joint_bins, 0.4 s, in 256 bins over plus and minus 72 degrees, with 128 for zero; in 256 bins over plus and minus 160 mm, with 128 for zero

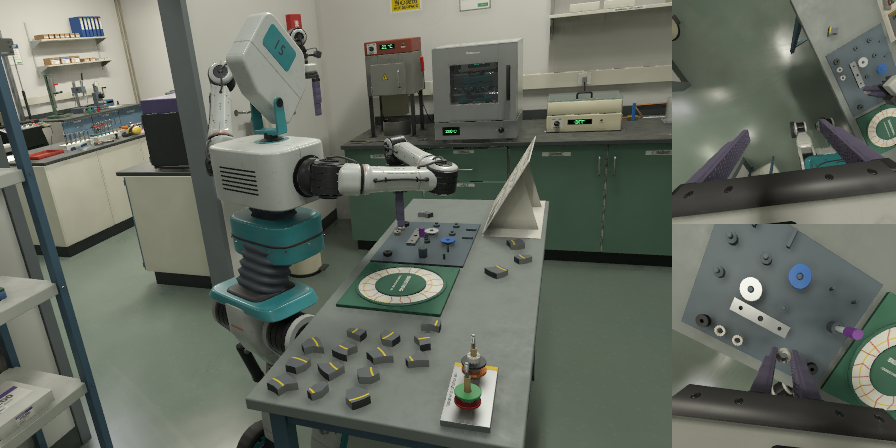R joints 80 41 -76 108 -96 99 114, 438 -166 918, 1 0 -100, -75 -66 -1, 25. L joints 157 24 -137 67 -35 107 -154, 438 244 1276, 0 0 -100, 0 -100 0, 128. Torso joints 347. Base. Camera -918 -1236 1519, 66 67 -32, 69 -72 -10

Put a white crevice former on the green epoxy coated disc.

131 161 138 143 140 135 112 38 128 128 128 128 128 128 128 255 128 128 128 128
